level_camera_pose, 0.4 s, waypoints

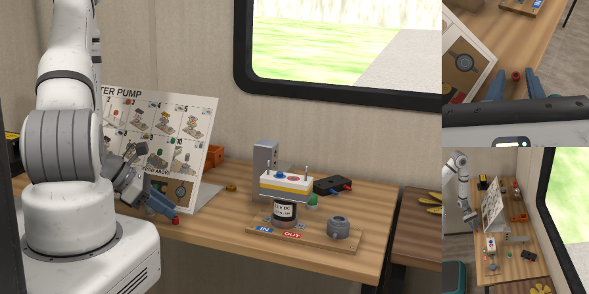R -115 527 1068, 77 63 9, 11 0 -99, 32. Base. Camera 566, 0 33 94, 100 -1 0
R471632517577563509511500401032 B500500500

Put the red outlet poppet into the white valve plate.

R474635517577563509511500401032
